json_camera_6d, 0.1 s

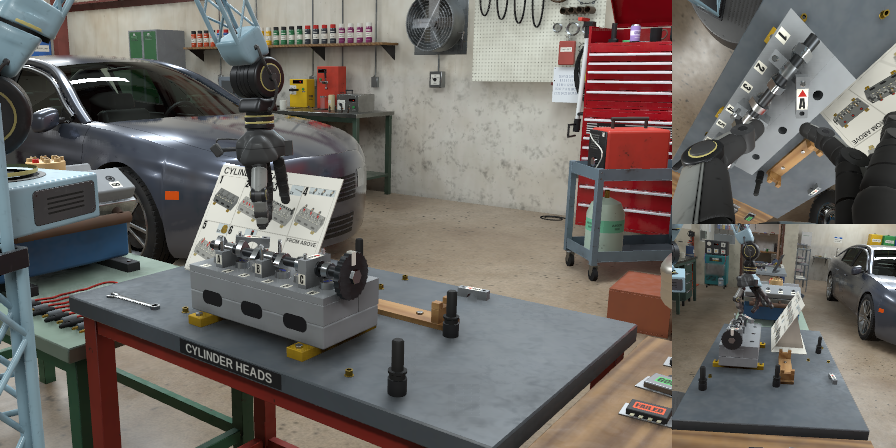R -147 -20 1490, 4 98 19, 4 -19 98, 47, tips 0 -39 176, 30 125 157, 0 32 178, -30 125 157. Camera 524, 0 -98 -21
{"arm": {"position": [-0.147, -0.020, 1.490], "rotation": [-0.999, 0.031, 0.043, 0.036, -0.188, 0.982], "gripper": 0.047, "thumb": [0.000, -0.039, 0.176], "index": [0.030, 0.125, 0.157], "middle": [0.000, 0.032, 0.178], "ring": [-0.030, 0.125, 0.157]}}

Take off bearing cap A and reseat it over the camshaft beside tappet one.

{"arm": {"position": [-0.167, -0.027, 1.515], "rotation": [-0.997, 0.025, -0.079, -0.083, -0.211, 0.974], "gripper": 0.042, "thumb": [0.000, -0.036, 0.176], "index": [0.030, 0.123, 0.158], "middle": [0.000, 0.025, 0.177], "ring": [-0.030, 0.123, 0.158]}}
